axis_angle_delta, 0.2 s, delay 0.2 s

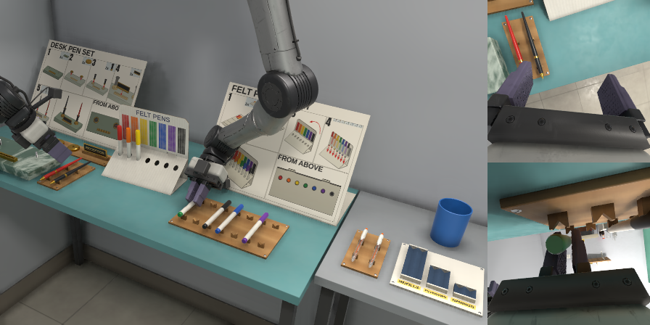R 30 -166 39, -74 21 -64, -27 -96 0, 12. L -6 190 149, 46 -38 -80, -64 -77 0, 94. Base. Camera -965 -429 689, 88 13 -46, 18 -98 7

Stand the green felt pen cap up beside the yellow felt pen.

right position: 1.1 2.8 5.5; rotation: -0.15 -0.98 0.13 17.0; gripper: 0.0
left position: 0.0 0.0 0.0
